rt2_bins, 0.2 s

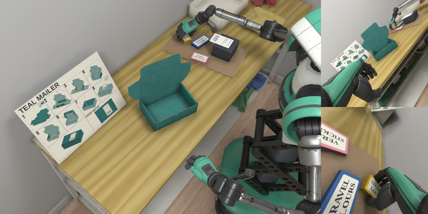R 634 -459 26, 26 -26 -93, 73 68 1, 45, tips 16 17 124, 21 77 125, 4 76 125, -13 75 121, -27 74 109. L 374 393 151, 18 -18 -97, -70 67 -26, 37, tips 15 -21 124, 22 -73 125, 4 -73 126, -12 -74 122, -27 -76 109. Base. Camera 400 855 1149, 16 -56 -81, -96 -29 1

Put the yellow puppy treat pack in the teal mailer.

0 127 129 165 128 128 128 175 128 128 128 128 128 128 128 128 128 128 128 128 128 128 128 128 128 128 128 128 128 156 128 128 128 128 128 128 128 128 128 128 128 128 128 128 128 128 128 128
